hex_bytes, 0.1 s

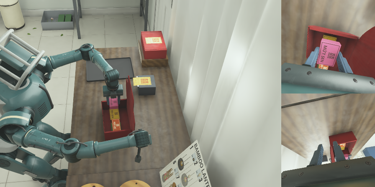R 18 1177 837, -10 85 51, -99 -1 -17, 30. L -119 1227 1154, 0 100 0, 99 0 14, 49. Base. Camera 1341, 2 71 71, 100 -3 0

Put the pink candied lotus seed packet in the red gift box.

800800800800800800BAA7E9806804800800800935800800800
